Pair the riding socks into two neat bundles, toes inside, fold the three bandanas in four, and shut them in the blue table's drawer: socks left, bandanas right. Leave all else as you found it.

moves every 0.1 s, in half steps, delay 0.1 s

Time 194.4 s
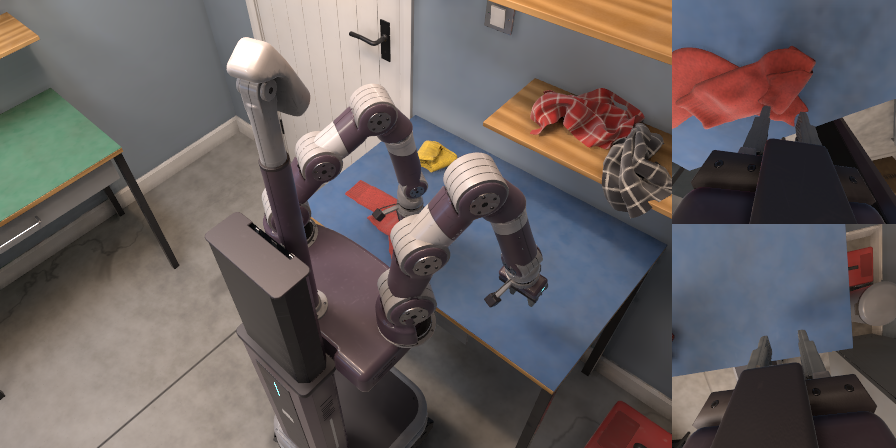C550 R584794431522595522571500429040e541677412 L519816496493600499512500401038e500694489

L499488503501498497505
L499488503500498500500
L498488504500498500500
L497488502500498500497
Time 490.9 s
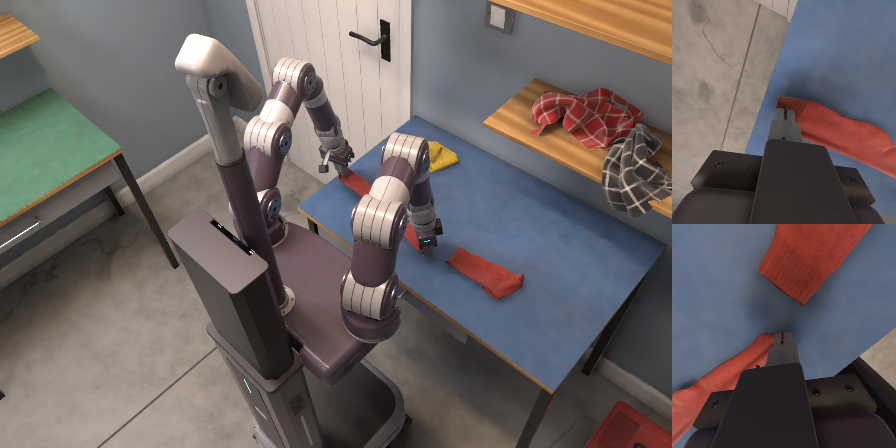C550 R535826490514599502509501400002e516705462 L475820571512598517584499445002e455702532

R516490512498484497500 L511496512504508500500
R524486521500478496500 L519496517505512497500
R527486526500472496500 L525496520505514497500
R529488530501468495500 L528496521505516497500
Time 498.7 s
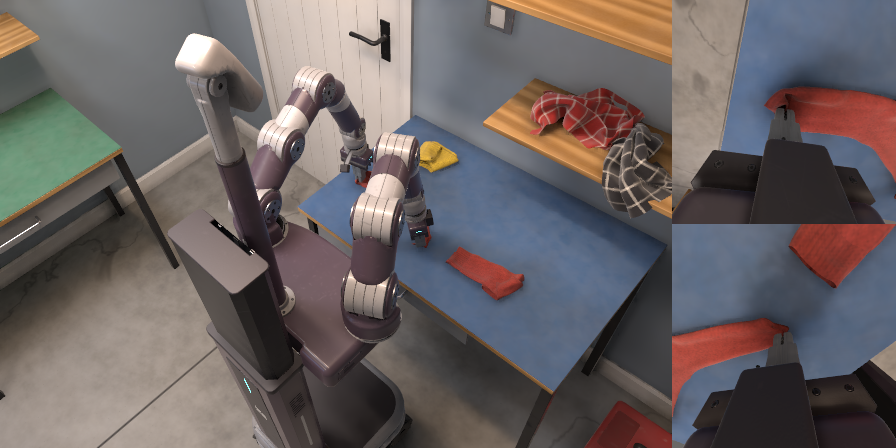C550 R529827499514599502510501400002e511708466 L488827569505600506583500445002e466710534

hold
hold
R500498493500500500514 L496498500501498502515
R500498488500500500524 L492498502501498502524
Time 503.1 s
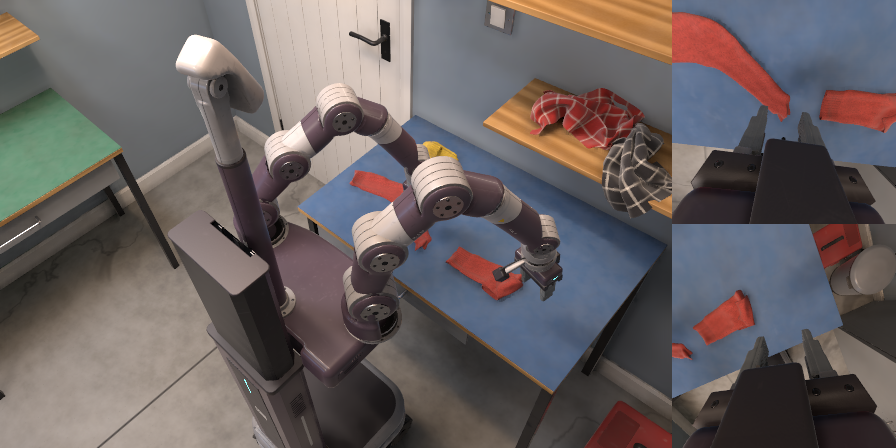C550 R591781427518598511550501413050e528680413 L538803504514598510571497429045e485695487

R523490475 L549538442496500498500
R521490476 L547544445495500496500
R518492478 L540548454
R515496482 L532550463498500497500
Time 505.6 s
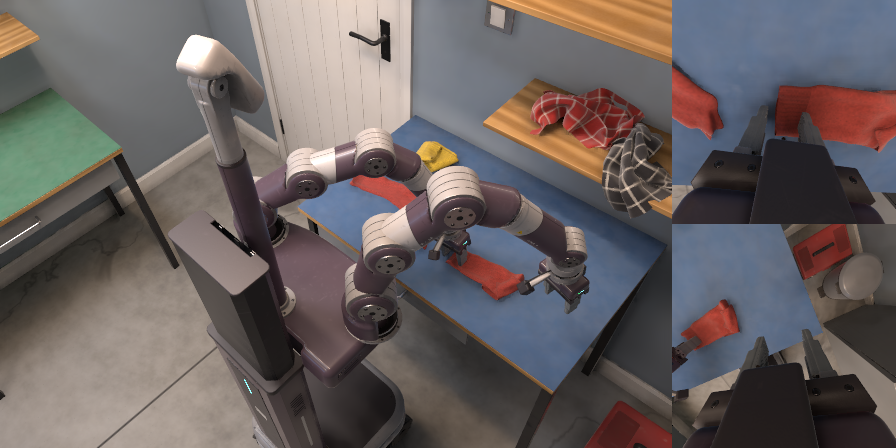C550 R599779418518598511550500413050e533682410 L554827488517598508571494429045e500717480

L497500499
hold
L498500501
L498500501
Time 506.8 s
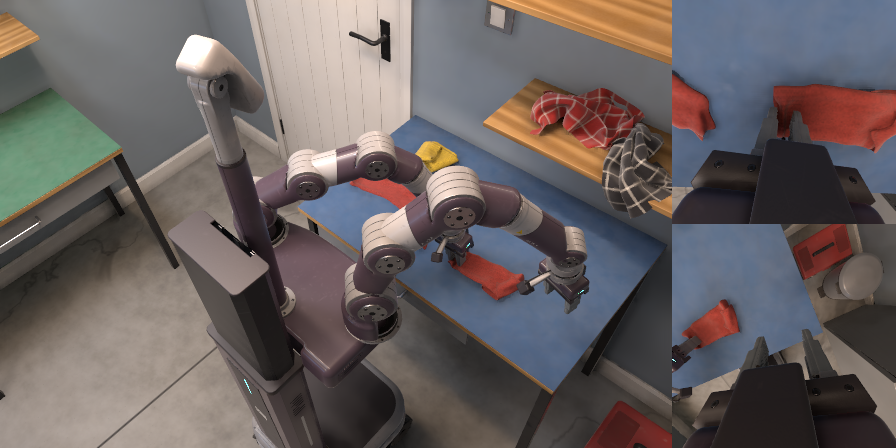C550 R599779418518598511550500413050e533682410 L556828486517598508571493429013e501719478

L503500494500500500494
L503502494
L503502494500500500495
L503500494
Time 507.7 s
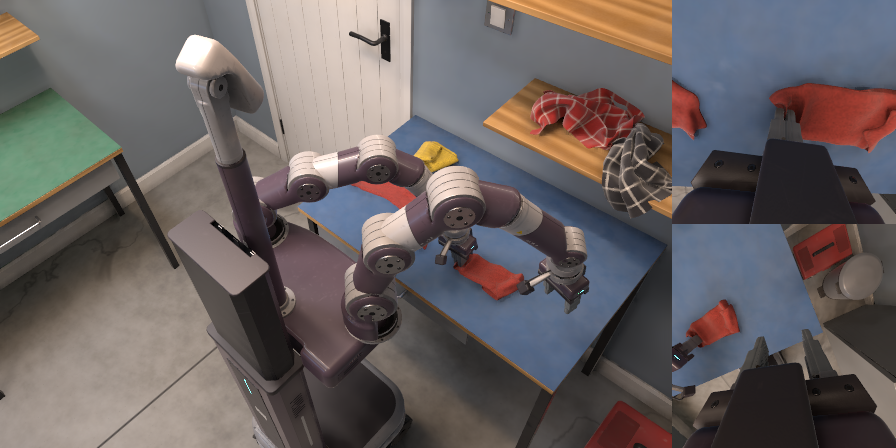C550 R599779418518598511550500413050e533682410 L557828484516598508571494429003e501720477

L493464504503500501500
L488442507504500502500
L484428509505500504500
L481424511506502503500
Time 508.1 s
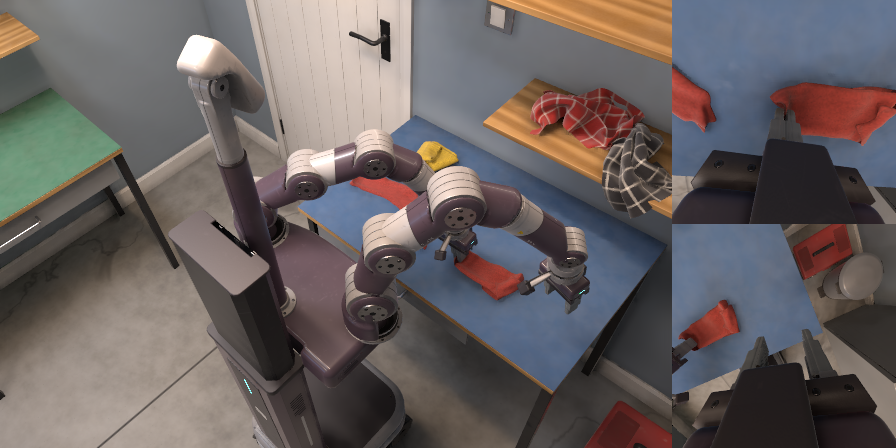C550 R599779418518598511550500413050e533682410 L556819485516598510571496429003e497711477

L484424512508502502500
L486422512508504498500
L486422512508508493500
L485422513508510491500
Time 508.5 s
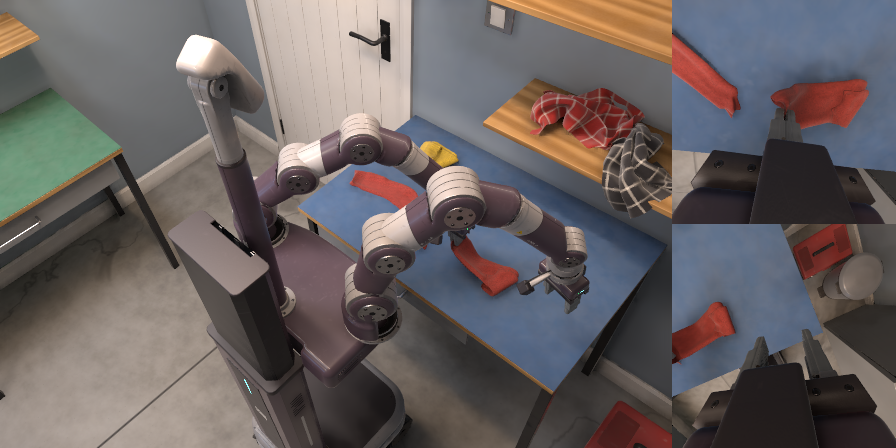C550 R599779418518598511550500413050e533682410 L553803487518597515568498427003e490699477

L485422513510510490500
L485422513510510490500
L483422514510508490500
L483424514510508490500
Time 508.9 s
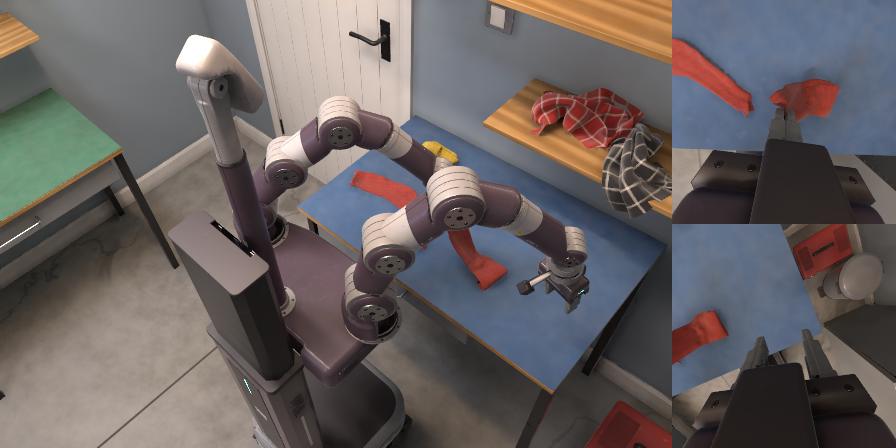C550 R599779418518598511550500413050e533682410 L550786490527594519563498422003e479688477

L483424514510510490500
L481424515510510490500
L479424516509510488500
L479424516511510487500
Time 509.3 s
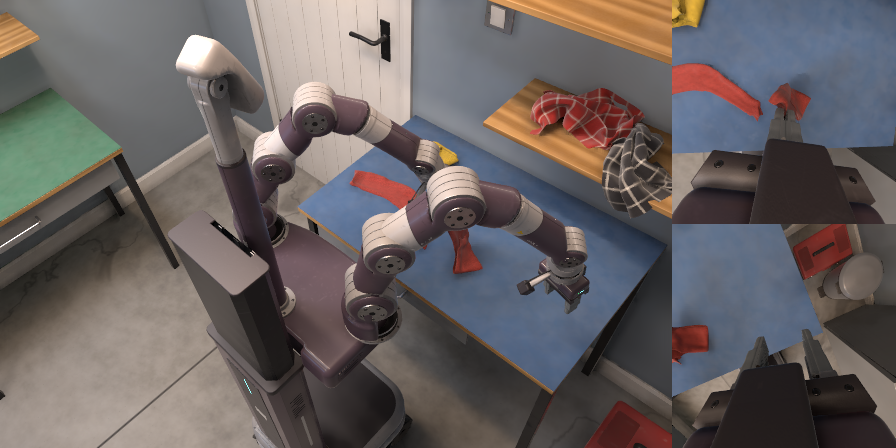C550 R599779418518598511550500413050e533682410 L547770493536590524557499418003e466679477

L477424516510510485500
L475426517509510483500
L475428517509510483500
L472428516510512485500
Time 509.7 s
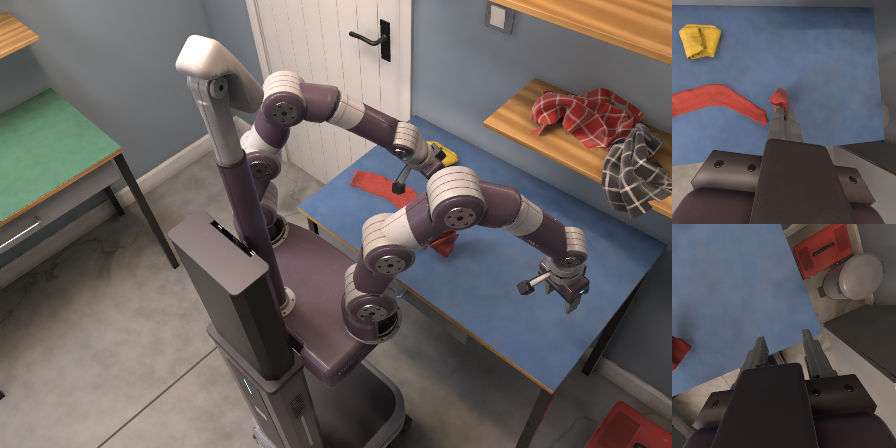C550 R599779418518598511550500413050e533682410 L542754497549583527550498413003e451672477

L472426516510512485500
L471426517509510483500
L472428516509510483500
L474434515507512484500
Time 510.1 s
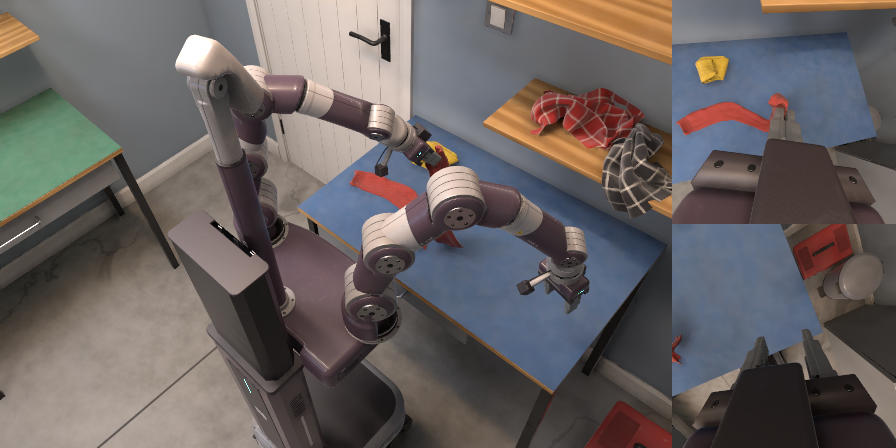C550 R599779418518598511550500413050e533682410 L536738500561574528542499409003e435669477

L476442514506512487500
L480456514506510490500
L486470508505506493500
R498498501 L493484504
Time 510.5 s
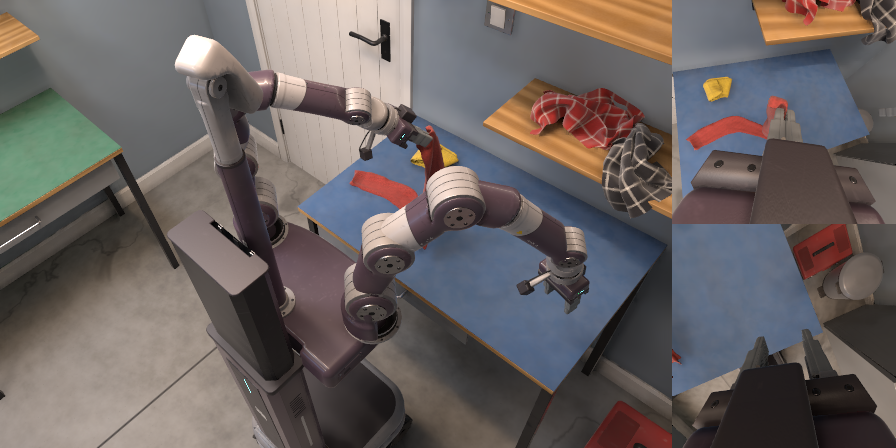C550 R599779418518598511550500413050e533682410 L532727503570567526535500406003e426668476

hold
hold
L497498499499502498500
hold
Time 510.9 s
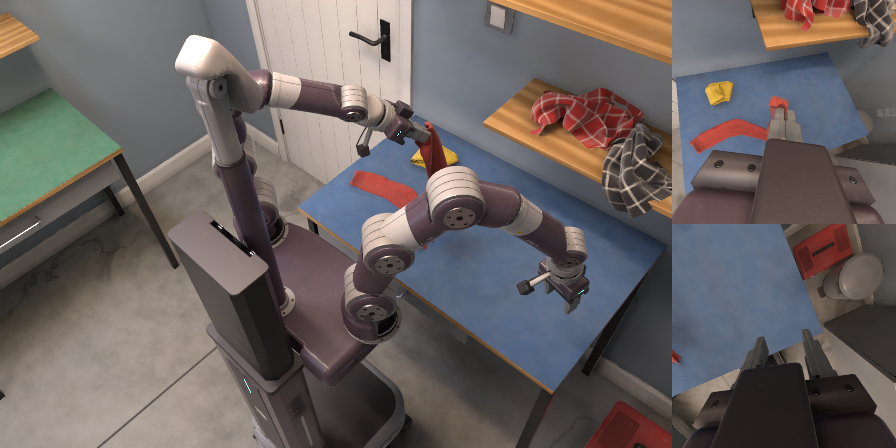C550 R599779418518598511550500413050e533682410 L531726503570566526535501406003e425668476

hold
hold
L498500501
hold
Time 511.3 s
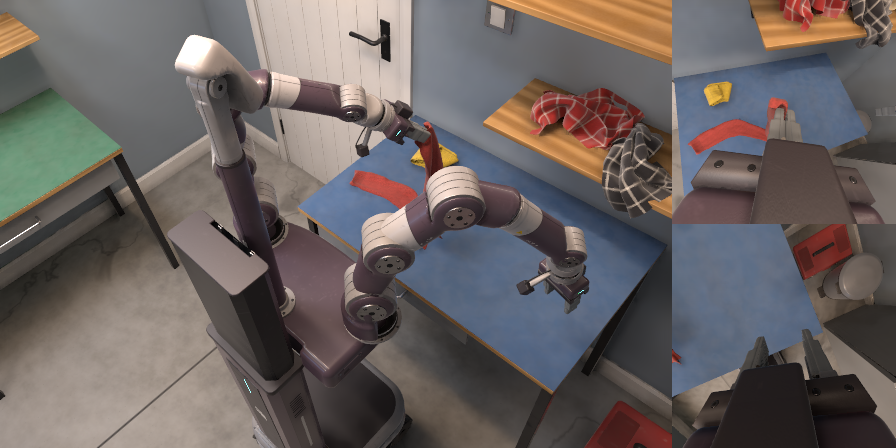C550 R599779418518598511550500413050e533682410 L531726503571566525534500406003e425668476

hold
hold
hold
hold
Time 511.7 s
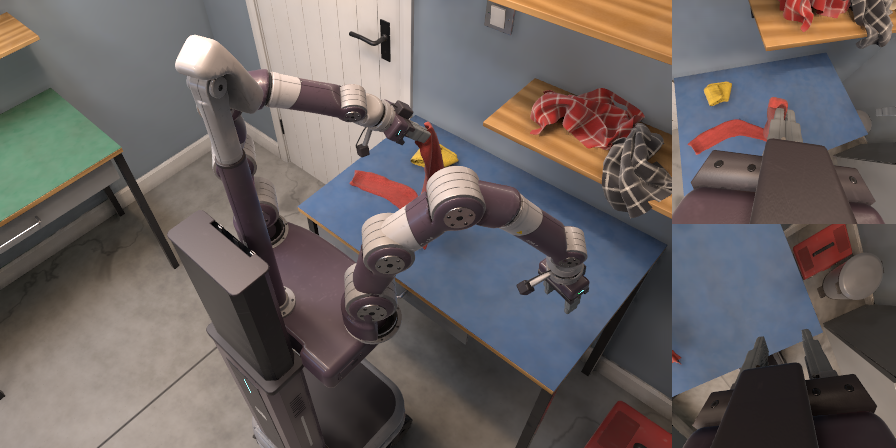C550 R599779418518598511550500413050e533682410 L531726503571566525534500406003e425668476

hold
hold
hold
hold
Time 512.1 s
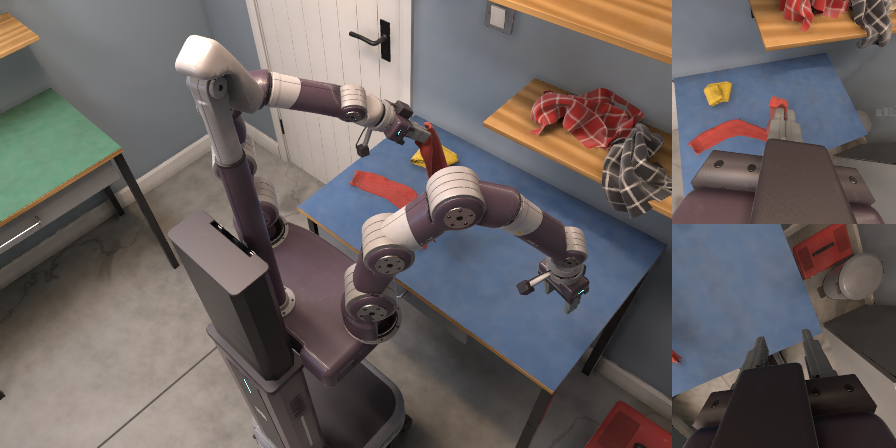C550 R599779418518598511550500413050e533682410 L531726503571566525534500406003e425668476

hold
hold
hold
hold
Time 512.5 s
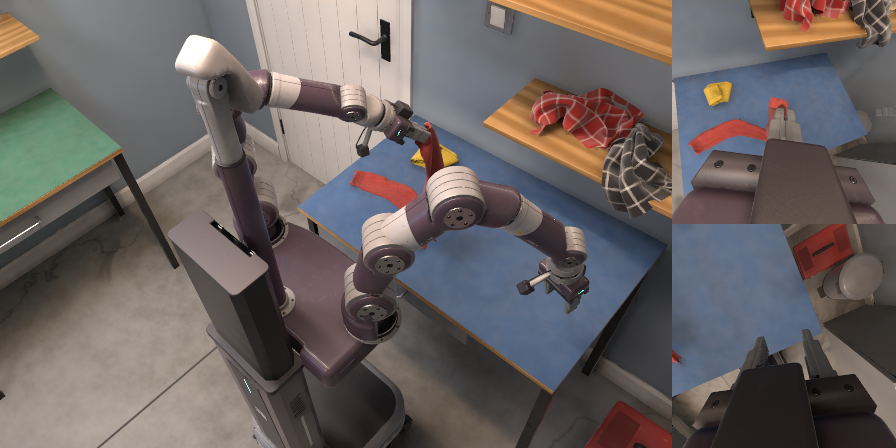C550 R599779418518598511550500413050e533682410 L531726503571566525534500406003e425668476

hold
hold
hold
hold
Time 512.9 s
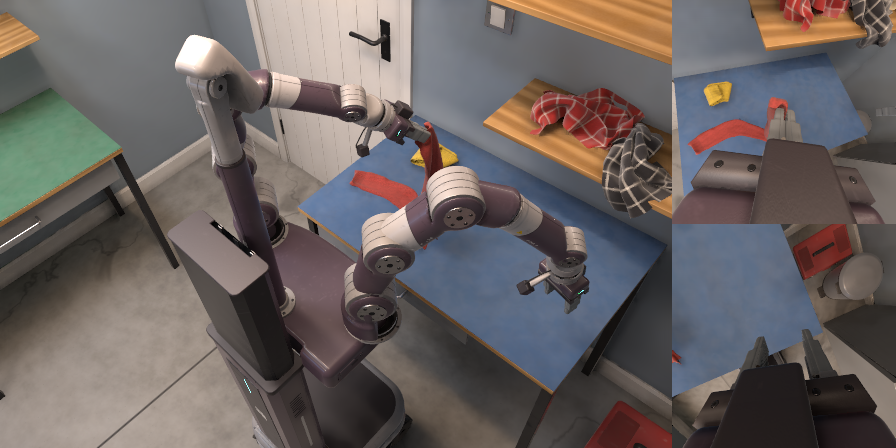C550 R599779418518598511550500413050e533682410 L531726503571566525534500406003e425668476

hold
hold
hold
hold
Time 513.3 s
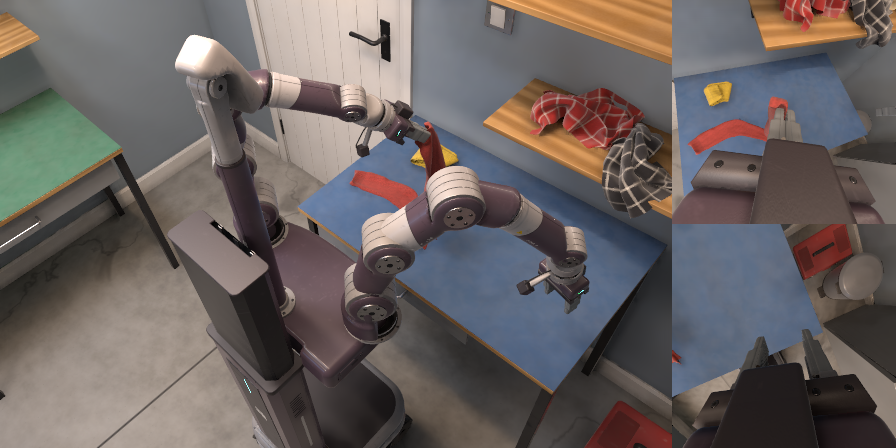C550 R599779418518598511550500413050e533682410 L531726503571566525534500406003e425668476

hold
hold
hold
hold
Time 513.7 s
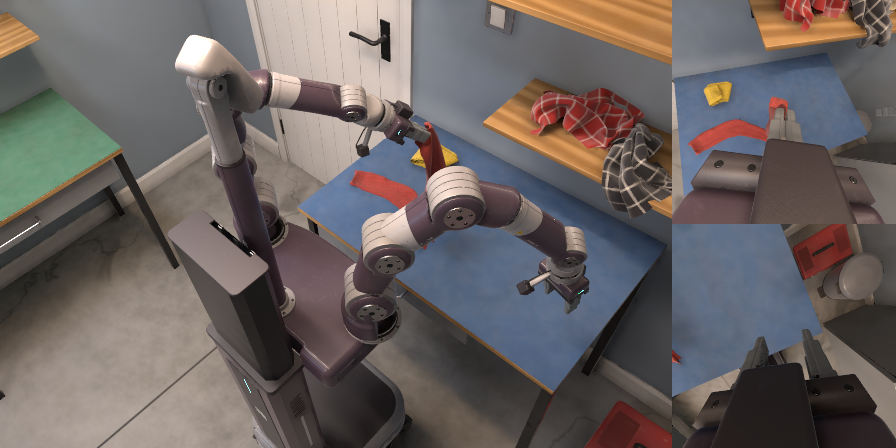C550 R599779418518598511550500413050e533682410 L531726503571566525534500406003e425668476

hold
hold
hold
hold
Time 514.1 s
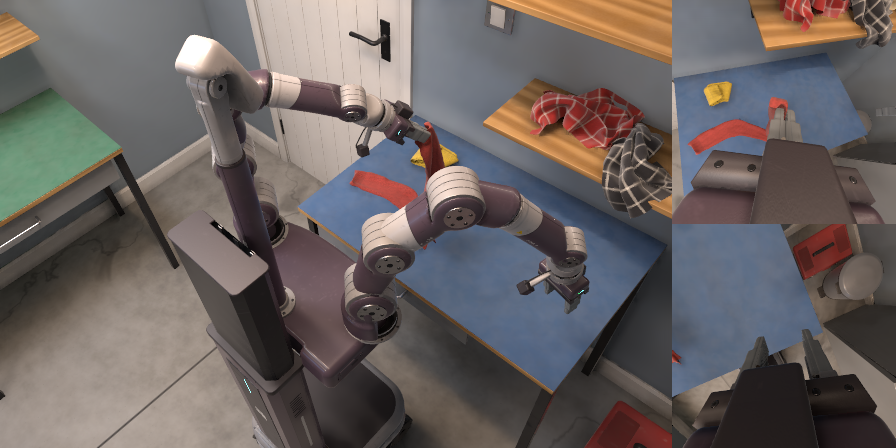C550 R599779418518598511550500413050e533682410 L531726503571566525534500406003e425668476

hold
hold
hold
hold
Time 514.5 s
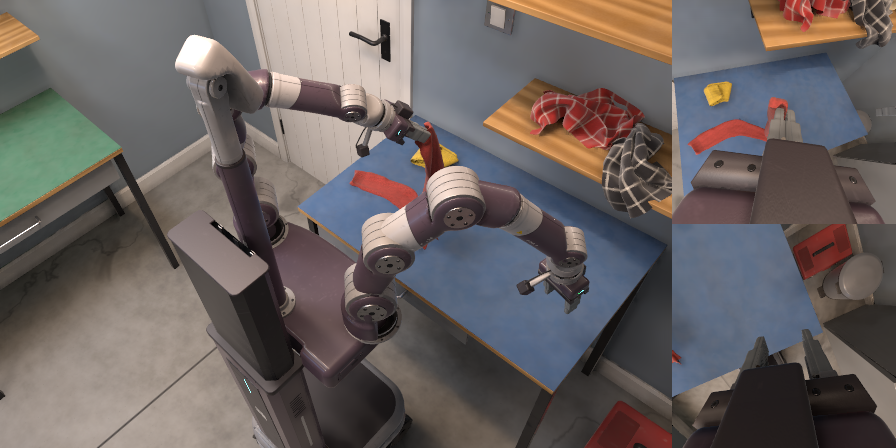C550 R599779418518598511550500413050e533682410 L531726503571566525534500406003e425668476

hold
hold
hold
hold
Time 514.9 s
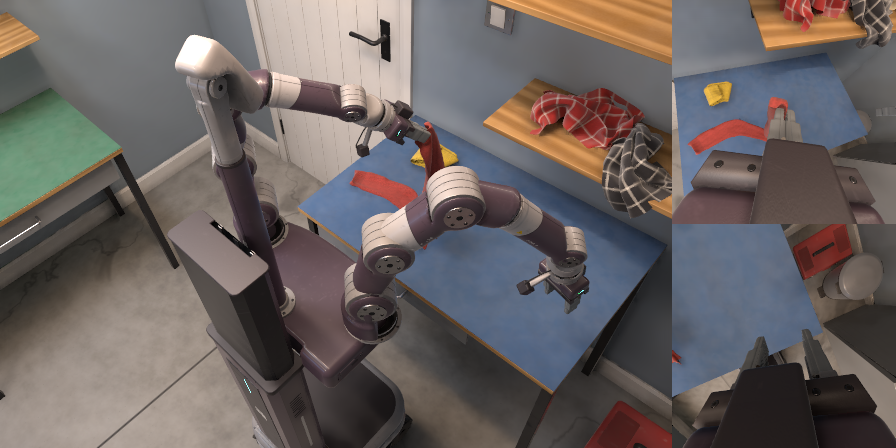C550 R599779418518598511550500413050e533682410 L531726503571566525534500406003e425668476

hold
hold
hold
hold
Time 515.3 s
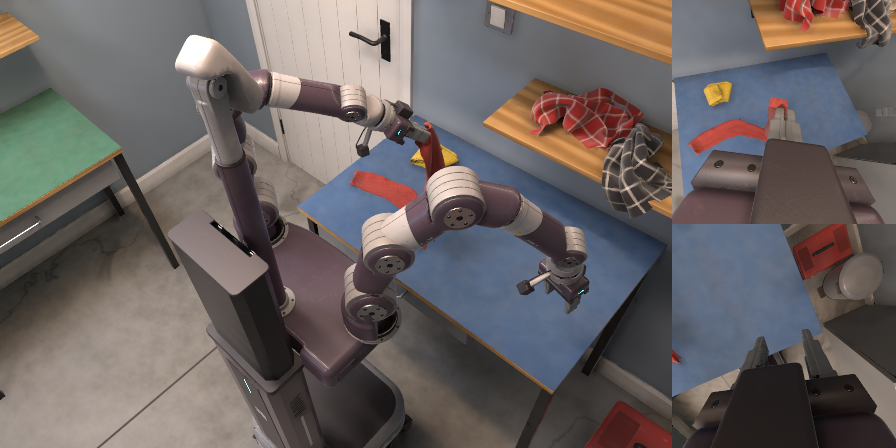C550 R599779418518598511550500413050e533682410 L531726503571566525534500406003e425668476

hold
hold
hold
hold
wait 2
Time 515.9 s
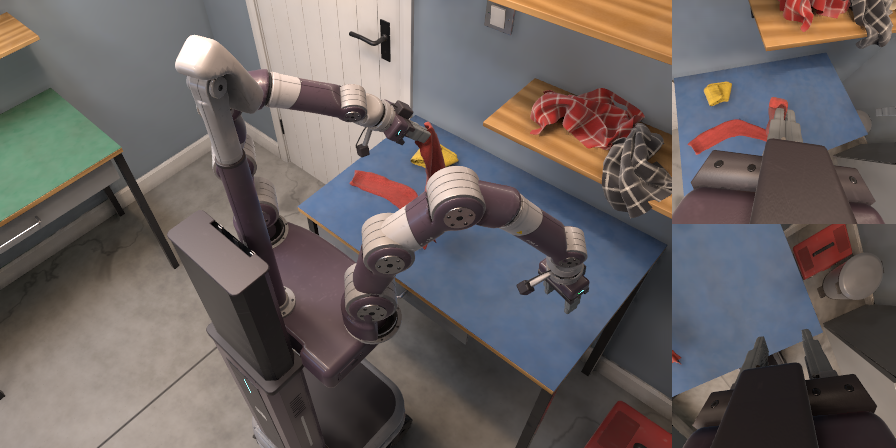C550 R599779418518598511550500413050e533682410 L531726503571566525534500406003e425668476

hold
hold
hold
hold
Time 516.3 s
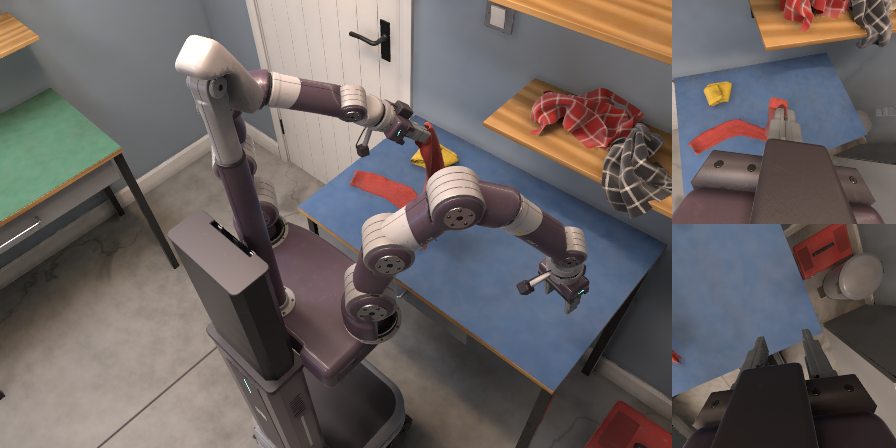C550 R599779418518598511550500413050e533682410 L531726503571566525534500406003e425668476

hold
hold
hold
L498498485499500503500
L501500465499500505500
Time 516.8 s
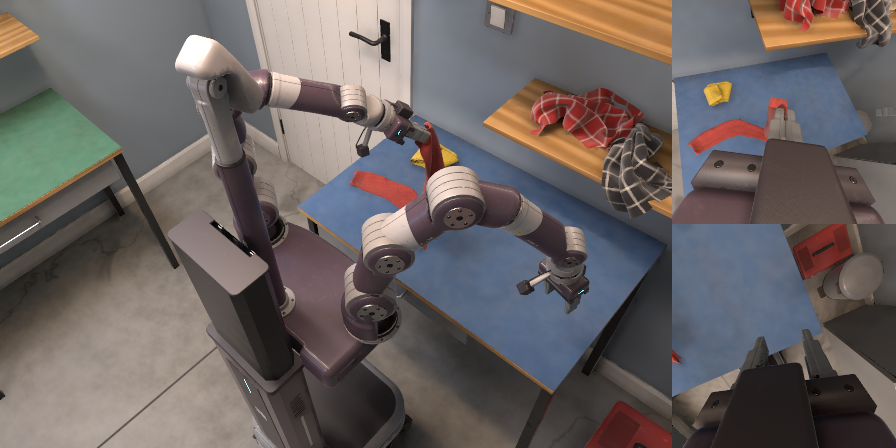C550 R599779418518598511550500413050e533682410 L531726503571566525534500406003e425668476

L503502445497500506500
L505502433498502508500
L507502427496502509500
L507502427496502509500
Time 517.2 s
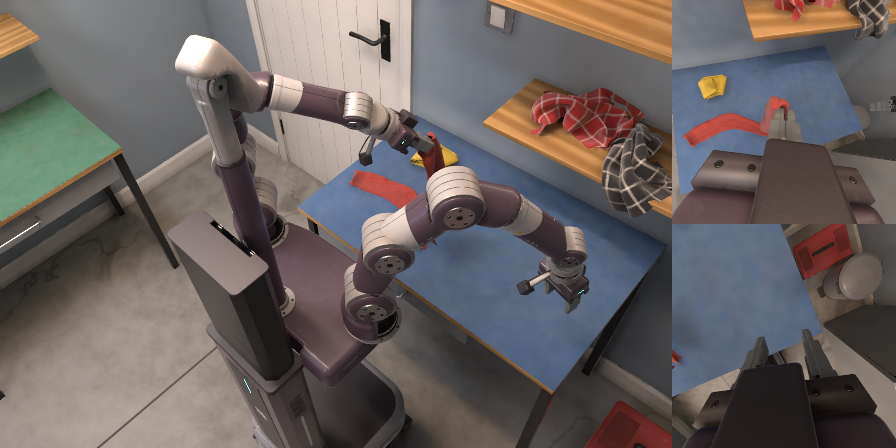C550 R599779418518598511550500413050e533682410 L533727491567570525534501406003e428668476

L507504427496502509500
L507504427496502509500
L509508423494502510500
L510514418494502510500
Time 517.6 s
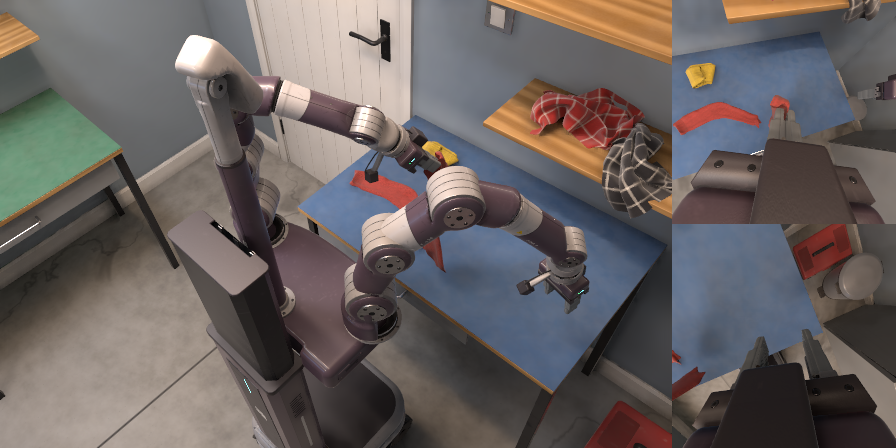C550 R599779418518598511550500413050e533682410 L535727475562575523534501406003e434669474

L510522421495502512500
L508528429495502512500
L504534451494502510500
L501542474494500510500
